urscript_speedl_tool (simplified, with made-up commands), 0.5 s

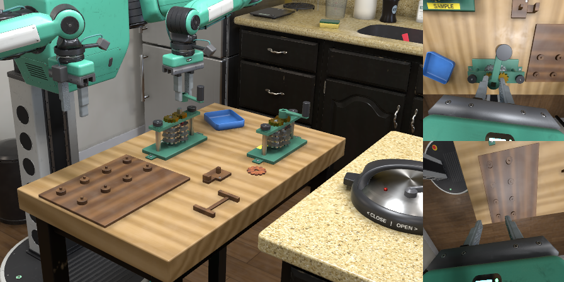R -320 496 1332, 1 100 0, 80 -1 -60, 53. L -70 541 1567, 0 100 -1, -73 -1 -68, 25. Base. Camera 699, 1 40 92, 100 -1 0

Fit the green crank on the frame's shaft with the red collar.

right: speedl(in_tool([0.000, 0.000, 0.000, 0.00, 0.00, 0.00]), a=5)
right: rq_move(133)
left: speedl(in_tool([-0.041, -0.010, 0.032, -0.01, 0.00, -0.28]), a=5)
left: rq_move(221)
set_base([0.000, 0.000, 0.000])
